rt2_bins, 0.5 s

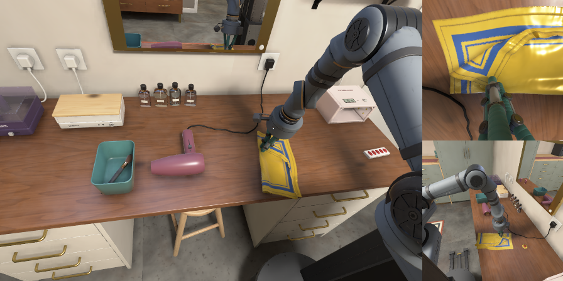R 182 -480 15, 4 -18 -98, -42 89 -18, 5. Base. Camera 552 8 645, -20 -64 -74, -98 18 11

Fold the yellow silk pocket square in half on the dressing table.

0 118 115 132 129 125 129 131 128 128 128
